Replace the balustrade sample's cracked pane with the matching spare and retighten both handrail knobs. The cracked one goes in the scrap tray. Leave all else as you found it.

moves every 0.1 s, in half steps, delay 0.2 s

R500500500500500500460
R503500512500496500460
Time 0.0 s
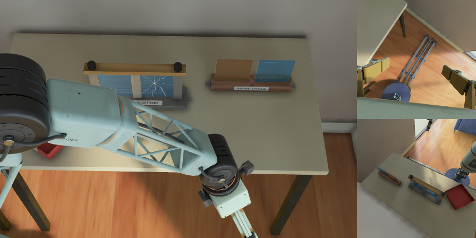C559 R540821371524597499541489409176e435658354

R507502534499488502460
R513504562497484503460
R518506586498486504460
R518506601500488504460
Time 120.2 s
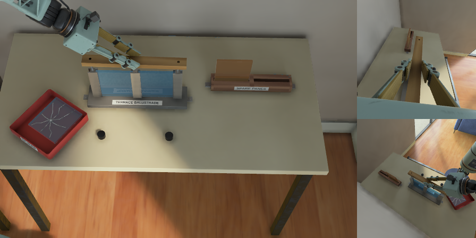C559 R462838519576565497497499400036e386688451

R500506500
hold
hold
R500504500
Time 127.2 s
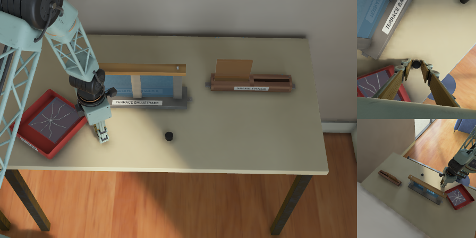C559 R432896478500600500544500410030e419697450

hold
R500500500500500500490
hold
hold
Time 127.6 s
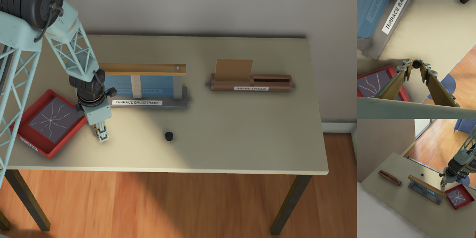C559 R432896478500600500544500410028e419697450

hold
hold
R499474506500496500500
R497444516500490500500
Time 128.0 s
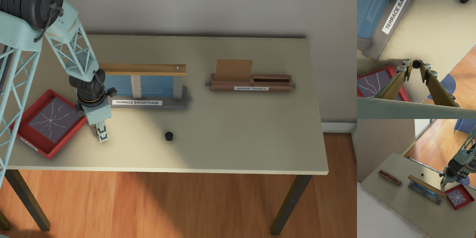C559 R432896478500600500544500410027e419697450

R496412524500482500500
R497398532500478500500
R496388531497478501500
R497388533499478502500
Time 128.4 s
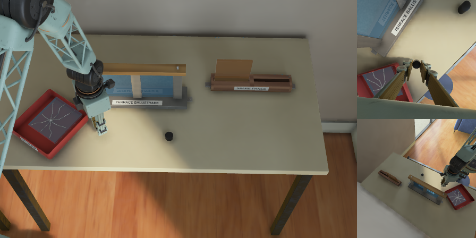C559 R431885481501600501551500414027e414690443

R496388535499478502500
R494388539499476502500
R492394549500474500500
R491404561500474500500
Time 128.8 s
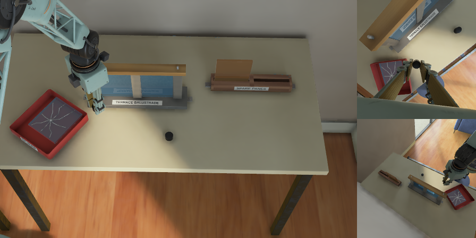C559 R431860488500600500564500424027e405676430

R489430582499474502500
R488456599499474502500
R488488604500476500500
R488506590502482501500
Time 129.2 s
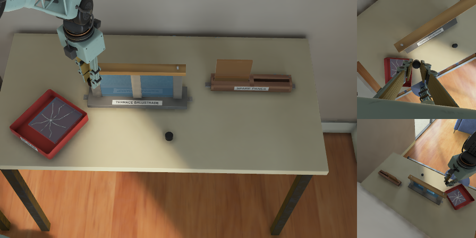C559 R428839501500600500578500438027e399670424

R491524561504488500500
R496534529
R499524508
R500512500
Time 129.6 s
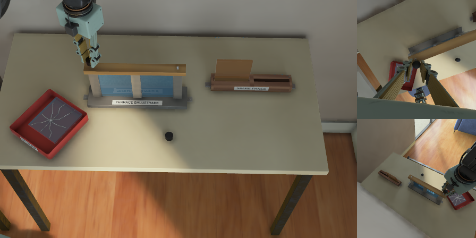C559 R426839520500600497586499449027e398678436

R500502500502500501500
hold
R500502500
R500508500
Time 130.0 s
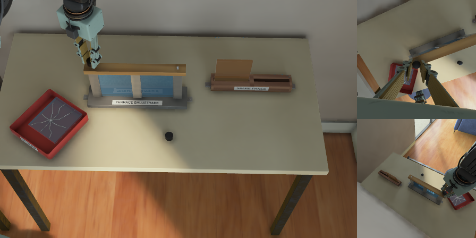C559 R426842521500600500587500450027e398679437

R500516500
R502522501
R500518500
R500510500
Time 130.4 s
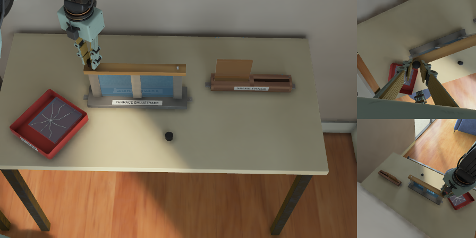C559 R426844521500600500587500450027e399680438

hold
hold
R500504500500534500500
R500504500500568500500
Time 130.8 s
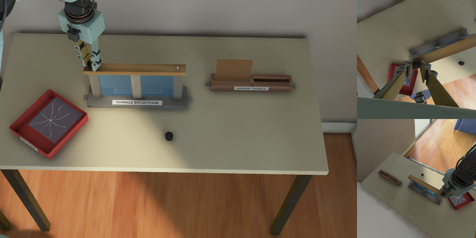C559 R426846521500600500587500450027e399681439

R500504500500580500500
R500504500500582500500
R500504500500582500500
R500504500500582500500
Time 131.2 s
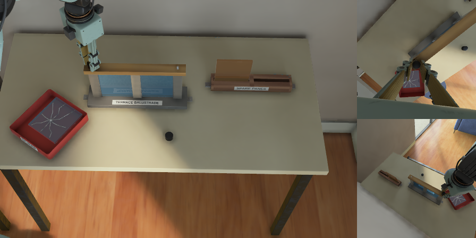C559 R426846521500600500560500420027e399681439

R500504500500582500500
R500504500500582500500
R500504500500582500500
R500504500500582500500
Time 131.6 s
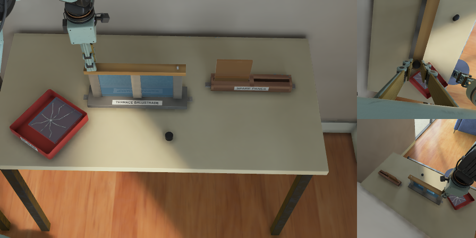C559 R426846521500600500502500400027e399681439

R500504500500582500500
R500504500500582500500
R500504500500582500500
R500504500500582500500
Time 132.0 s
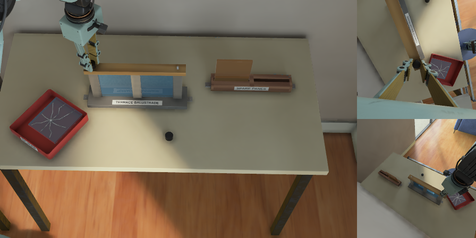C559 R426846521500600500444500417027e399681439

R500504500500582500500
R500504500500582500500
R500504500500582500500
R500504500500582500500
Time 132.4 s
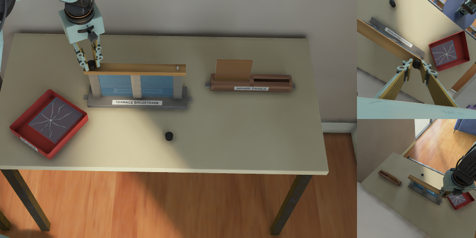C559 R426846521500600500406500466027e399681439

R500504500500582500500
R500504500500582500500
R500504500500582500500
R500504500500582500500
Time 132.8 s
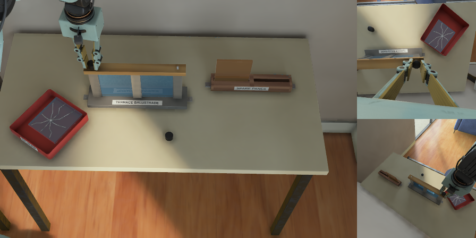C559 R426846521500600500404500526027e399681439

R500504500500582500500
R500504500500582500500
R500504500500582500500
R500504500500582500500
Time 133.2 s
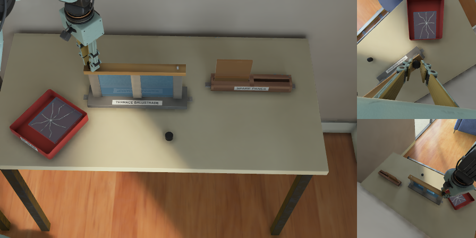C559 R426846521500600500437500578027e399681439

R500504500500582500500
R500504500500582500500
R500504500500582500500
R500504500500584500500
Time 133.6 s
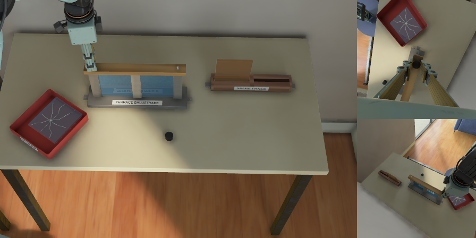C559 R426846521500600500494500600027e399681439

R500504500500582500500
R500504500500582500500
R500504500500582500500
R500504500500582500500
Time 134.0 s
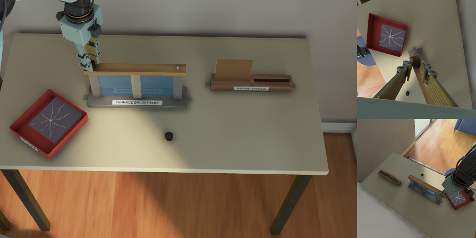C559 R426846521500600500553500585027e399681439

R500502500500582500500
R500502500500582500500
R500502500500582500500
R500502500500570500500
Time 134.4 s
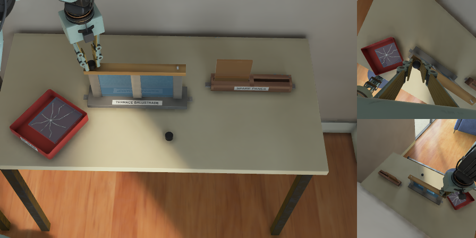C559 R426846521500600500593500538027e399681439

R500502500500540500500
hold
hold
R500502500500500500510
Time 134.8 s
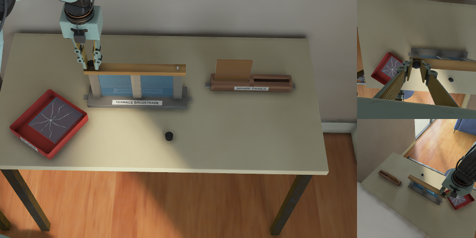C559 R426846521500600500600500490027e399681439

hold
hold
R500502500
R500500500500498500500
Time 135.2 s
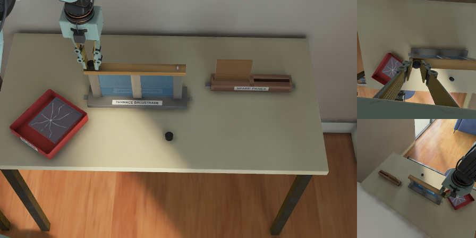C559 R426846521500600500599500489033e399681439

R500500500500476500500
R500500500500442500500
R500500500500422500500
R500500500500420500500
